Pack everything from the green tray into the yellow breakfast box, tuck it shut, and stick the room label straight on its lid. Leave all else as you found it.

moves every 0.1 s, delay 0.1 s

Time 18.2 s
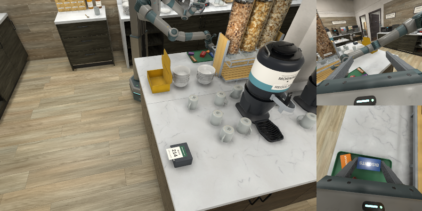C544 R651771727545589512525500403088e536706711 L595682789456517412410497544128e587728899

R452465491
R434473487
R424479485501500500500
R421482484
R420484485
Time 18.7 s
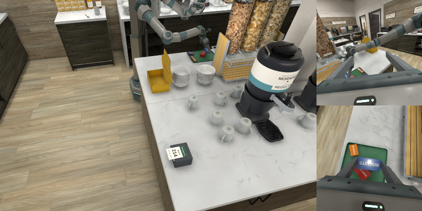C544 R631757723546588511525499403088e518707692 L595682789456517412410497544128e587728899

R420484485
R420484484
R420484483
R420484482
R421484481
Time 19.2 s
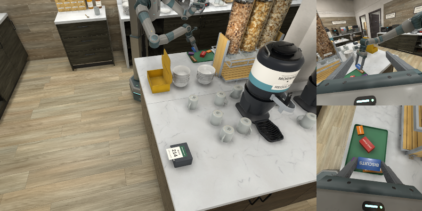C544 R595749716546588511525499403088e487705674 L595682789456517412410497544128e587728899

R421484480
R422485479
R422485479
R422485477
R423485476
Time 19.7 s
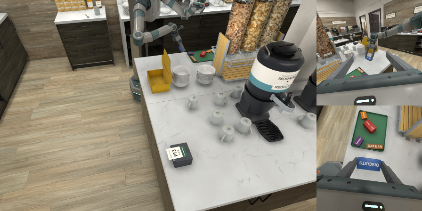C544 R556742705546588511525500403088e444688663 L595682789456517412410497544128e587728899

R424486474
R427486473
R429487470500501500500
R431488468
R432489464e451414535
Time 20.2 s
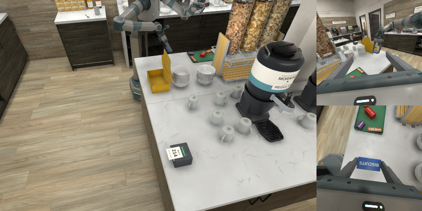C544 R523736693546588511524500403088e409649669 L594682789456517412410497544128e587728899

R433489459e459429538
R437491452
R442494445
R453499437500501501500
R465504431
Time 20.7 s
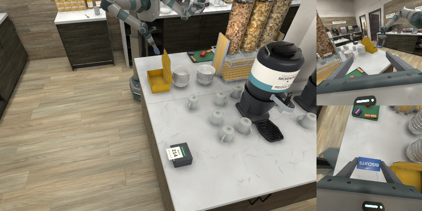C544 R494733671546588511523500403088e393627684 L595682789456517412410497544128e587728899

R482509426
R497514425
R512517426
R522520428
R530521430499501500500
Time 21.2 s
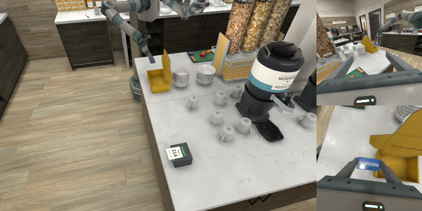C544 R490738637546588512523501403088e400643675 L595682789456518412410497544128e587728899

R533523432
R533522436
R531521441
R525517455
R517512471
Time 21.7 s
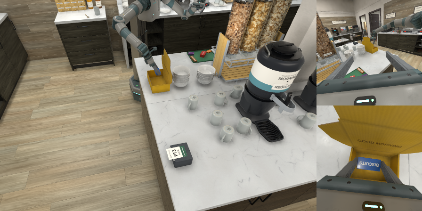C544 R502747609546588512522501403088e419664665 L595682789456518412410497544128e587728899

R509505487
R504501496
R501499501
hold
hold
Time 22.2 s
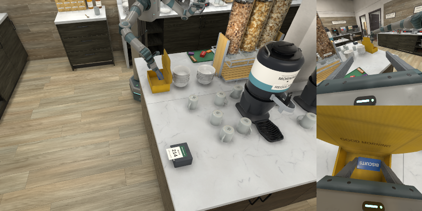C544 R506750600546588511522500402088e429672662 L594682789456517412410497544128e587728899

hold
hold
hold
R500498503
R501498503
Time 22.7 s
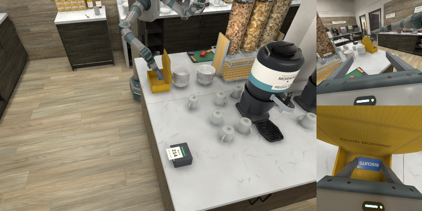C544 R506751601546588511522500402088e429672662 L595682789456517412410497544128e587728899

hold
hold
hold
R500500501
R503511501
R507525501
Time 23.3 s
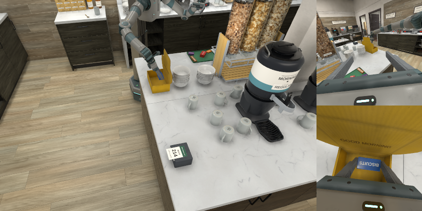C544 R507751601546588511522500402088e429672662 L595682789456517412410497544128e587728899

R509536502e520518498
R509539502
R507535502
R504530502
R501522502
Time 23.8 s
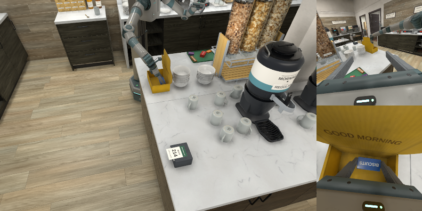C544 R511767601546588511522501402088e437681662 L595682789456517412410497544128e587728899

R500514502
R500507502
R500502501499500500510
hold
R499498501
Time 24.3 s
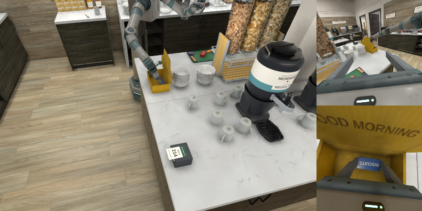C544 R511773601546588510522500402098e438683662 L595682789456517412410497544128e587728899

hold
R499495501
R497481501
R493463501500500501500
R489447503
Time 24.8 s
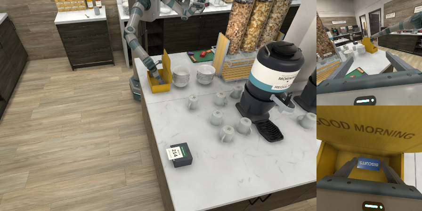C544 R511769601546588510522500402098e438682662 L595682789456517412410497544128e587728899

R485441509501499502500
R477446525501500503500
R470456542502502504500
R463465556502504504500
R460469565502504504500
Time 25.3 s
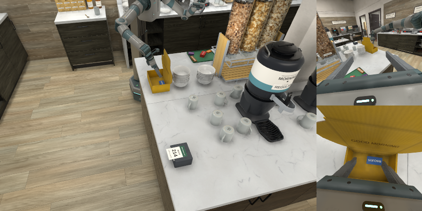C544 R501747610542590510520501402098e421665664 L595682789456517412410497544128e587728899

R460472571502504504500e446445530
R464474575502505504500
R471478578502506505500
R480483581502507505503
R496490582502509505500
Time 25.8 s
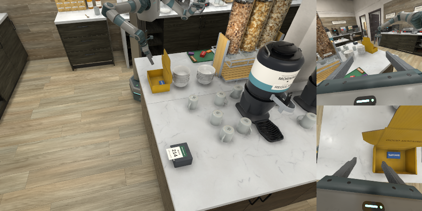C544 R485735642536593507512503401098e397640678 L594682789456517412410497544128e587728899

R513497580502510505500
R533506572501510505500e519504486
R548513563501510505500e530533470
R558517551501509504500
R562518541500509504500
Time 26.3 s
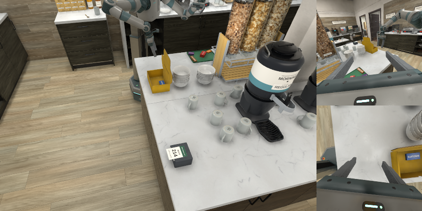C544 R500738677528596503495504400101e403639674 L595682789456517412410497544128e587728899

R562518534500508503500
R561517530500507502500
R561516528500507502500
R564516527499506502500
R568516528499506502503
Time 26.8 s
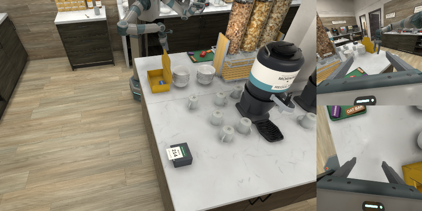C544 R525745689524597500484504401101e425671664 L594682789456518412410497544128e587727899

R572516528498506501500
R574515529498507500500
R574514530498507500500
R574513530498507499500
R573512531498506499500
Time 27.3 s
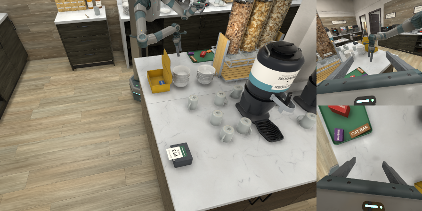C544 R562753702522597495472501404104e472704670 L595682789456518412410497544128e587727899

R573510532498506498500
R573508533498506498500
R572507534498507497500
R571506535498507496500
R570504536498506496500
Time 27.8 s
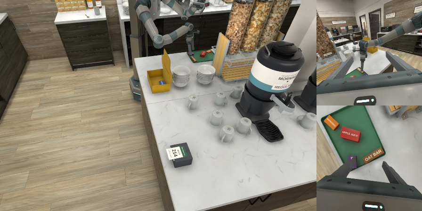C544 R596758717523597490462500407104e506711686 L595682789456517412410497544128e587728899

R565502535498506495500
R557500532498506495500
R541500523498505494500
R526501513498503494500
R511501504
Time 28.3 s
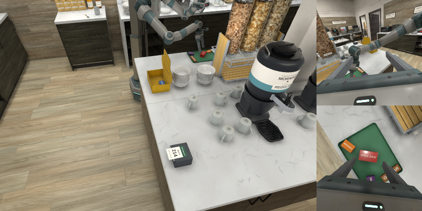C544 R620758730528595485454499411104e526711702 L595682789456517412410497544128e587728899

R503501500499500497500
hold
hold
R499499500
hold
hold
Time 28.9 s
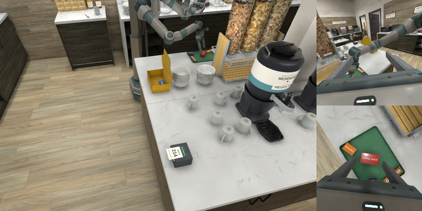C544 R621759730530594484454500411104e526711703 L595682789456517412410497544128e587728899

R498499499
R497499498
hold
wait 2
R502510497
R505521494
